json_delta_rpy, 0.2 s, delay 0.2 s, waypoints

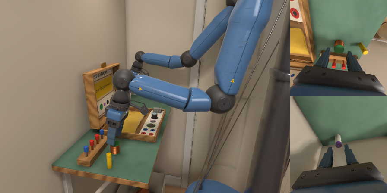R 687 -293 82, 34 3 -94, -10 100 0, 38. L 481 321 69, 20 2 -98, -9 100 0, 52. Base. Camera 174 861 430, 31 -90 -31, -94 -33 1

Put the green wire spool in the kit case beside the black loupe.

{"right": {"position": {"x": -0.2, "y": 0.2, "z": 0.2}, "rotation": {"roll": -0.1, "pitch": -0.2, "yaw": -0.1}}, "left": {"position": {"x": -1.6, "y": 0.1, "z": -27.6}}, "base": {"forward": 0.3, "left": 0.0, "turn_left": 0.0}}
